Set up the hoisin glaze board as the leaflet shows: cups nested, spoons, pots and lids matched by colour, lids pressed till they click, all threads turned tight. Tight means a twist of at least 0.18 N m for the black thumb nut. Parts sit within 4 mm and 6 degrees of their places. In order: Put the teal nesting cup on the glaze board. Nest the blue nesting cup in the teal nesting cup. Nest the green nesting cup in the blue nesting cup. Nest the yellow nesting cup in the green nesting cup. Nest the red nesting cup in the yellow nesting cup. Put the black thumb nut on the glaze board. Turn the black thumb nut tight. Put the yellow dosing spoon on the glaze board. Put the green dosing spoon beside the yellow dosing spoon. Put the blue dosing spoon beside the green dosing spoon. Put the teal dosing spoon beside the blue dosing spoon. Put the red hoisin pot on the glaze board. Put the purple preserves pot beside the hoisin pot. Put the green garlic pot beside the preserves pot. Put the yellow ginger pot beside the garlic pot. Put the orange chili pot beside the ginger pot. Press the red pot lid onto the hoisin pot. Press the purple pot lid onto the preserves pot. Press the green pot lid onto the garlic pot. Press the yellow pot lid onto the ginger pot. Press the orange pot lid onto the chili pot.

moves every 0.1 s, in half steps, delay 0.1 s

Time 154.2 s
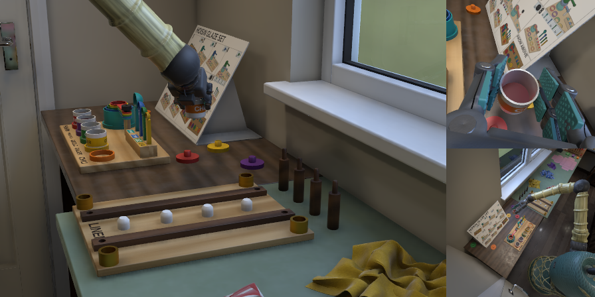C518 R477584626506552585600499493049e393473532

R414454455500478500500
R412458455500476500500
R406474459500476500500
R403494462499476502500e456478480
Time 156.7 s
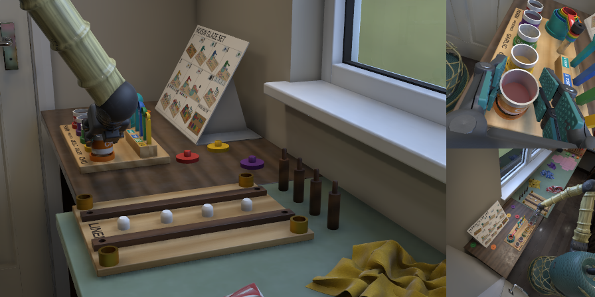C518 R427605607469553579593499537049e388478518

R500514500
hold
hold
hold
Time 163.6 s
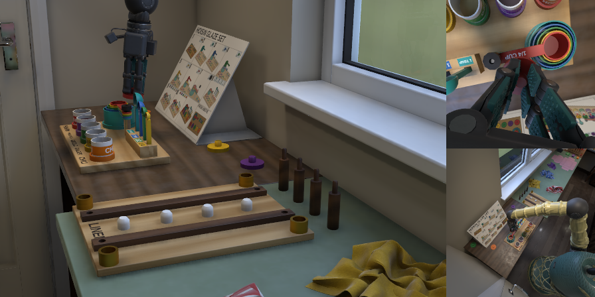C518 R433588671487599499504501600014e366453616

R388516525499456508500
R403516520499460508500
R424522515500470506500
R448526508499480504500
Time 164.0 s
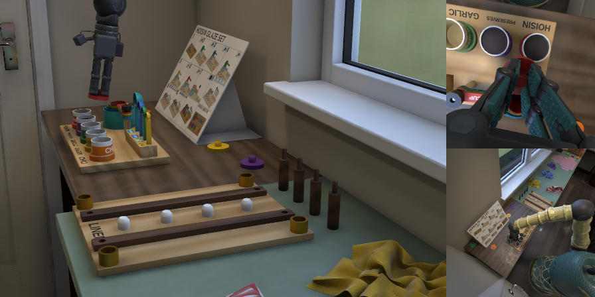C518 R410591676483598493472501596014e361451617

R473528505499490504500
R489526502499496502500
R497516501
hold
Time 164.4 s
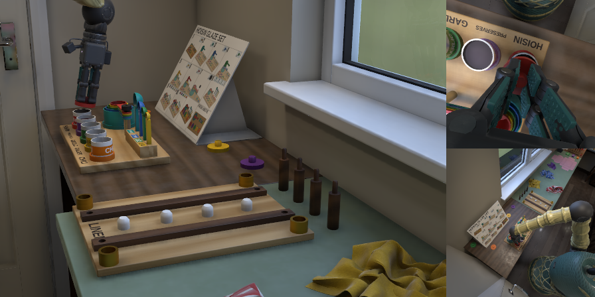C518 R404597677482598491465502594014e362452619

hold
hold
R499504502502500501500
R497508503504500501500
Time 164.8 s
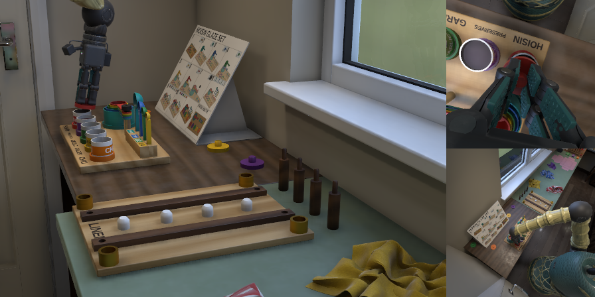C518 R404597677482598492465502594014e363453619

R497510501
R500510500
R496508499
R491504497
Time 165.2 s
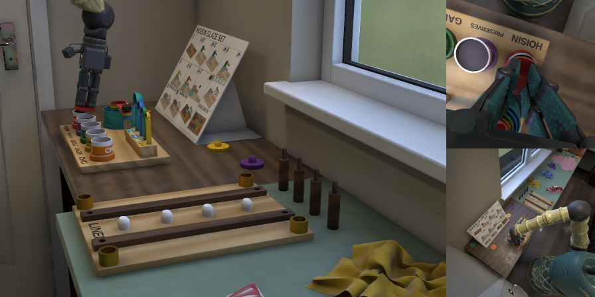C518 R404600678481598493465500594014e364453619

R487502495502500494500
R487502495504500489500
R489502496506500483500
R493504497508500478500
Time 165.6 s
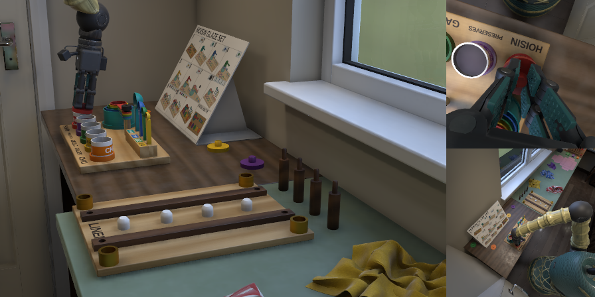C518 R401600677487599495465500594014e358451620

R496502499508502479500
R498502499506500485500
R502502501503500493500
hold
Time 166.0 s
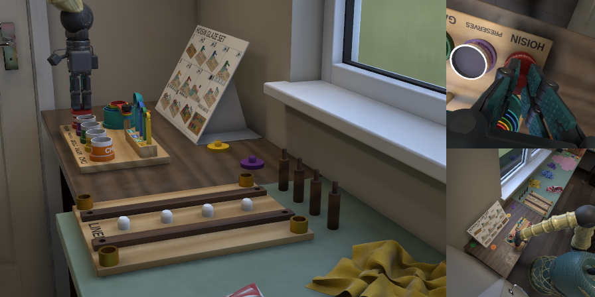C518 R401601676500600500465500594014e351448622

hold
hold
R499506502
R499514502
R500518500
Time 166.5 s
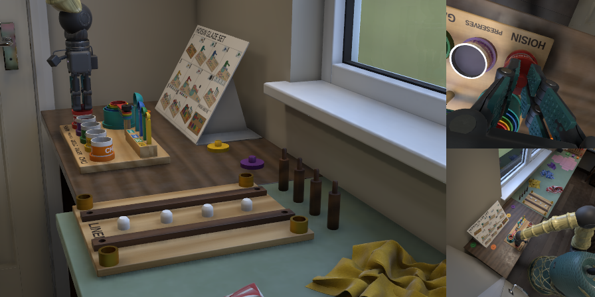C518 R401601676501600500465500594014e351448622

R500522500
R500524500
R500524500
hold
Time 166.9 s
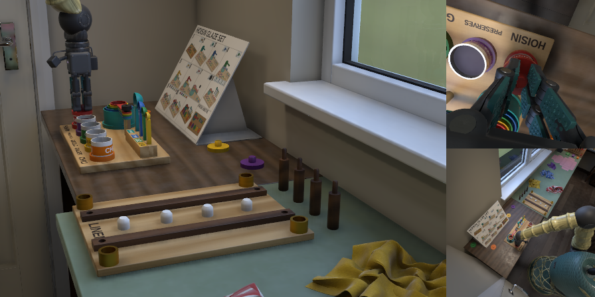C518 R401602676501600500465500594014e352449622

R500522500
R500514500
R500506500
R500504500
hold
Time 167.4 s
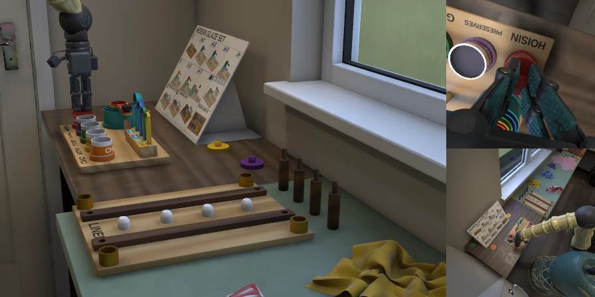C518 R401602676500600500465500594014e351449622

hold
R500500500
hold
hold
hold
R500500500500500500512
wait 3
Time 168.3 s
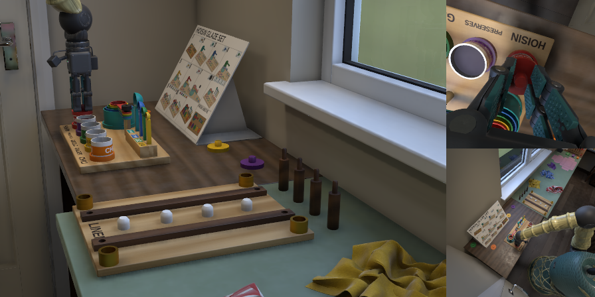C518 R401601676501600500465500594026e351448622

R500498500
R500490500
R509478499
R530466494
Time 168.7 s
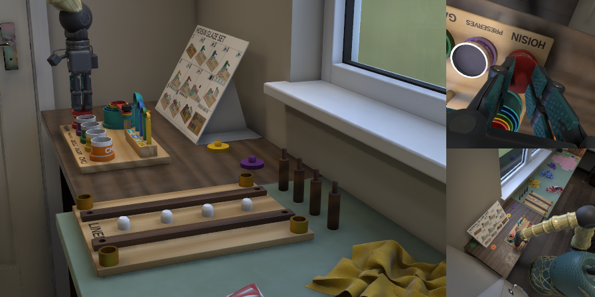C518 R402599676500600500465500594026e351448621

R560462488500500500506
R591466480
R608474474
R615480472
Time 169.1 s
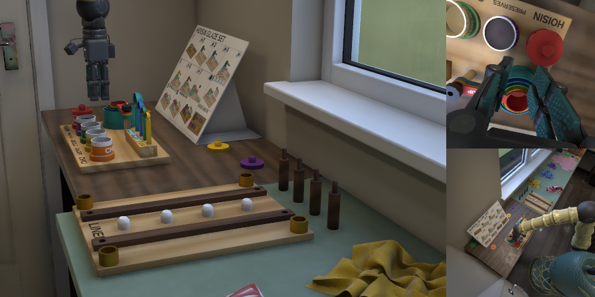C518 R420592672500600500465500594032e358448614

R616482468
R615488461
R613494454
R609504447
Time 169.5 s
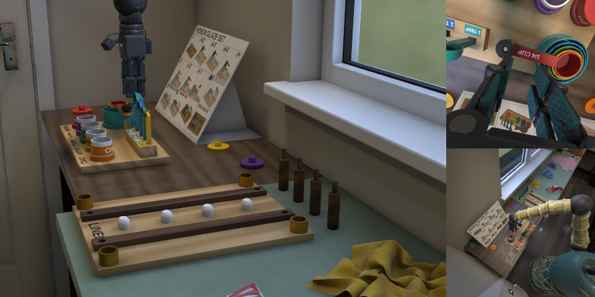C518 R445589663500600500465500594032e372454607

R604510438
R598518432
R596524427
R594526426500498500500e562540453
